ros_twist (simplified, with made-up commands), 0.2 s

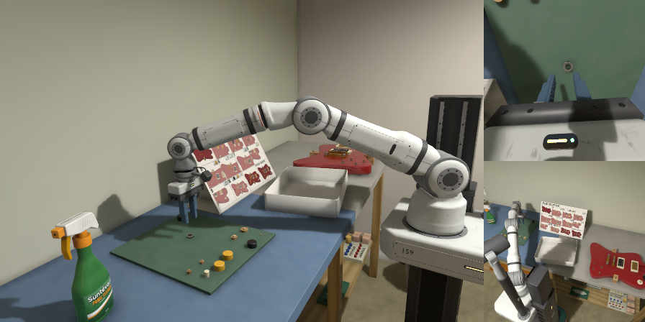R 462 -602 75, 0 0 -100, 99 13 0, 31. Base. Camera 1085 118 501, -75 -60 -26, -61 79 -5

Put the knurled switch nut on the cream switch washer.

twist: {linear: {x: 0.027, y: 0.015, z: -0.062}, angular: {x: 0.00, y: 0.00, z: 0.00}}
gripper: {position: 0.031}
cmd_vel: {linear: {x: -0.002, y: 0.000}, angular: {z: 0.00}}
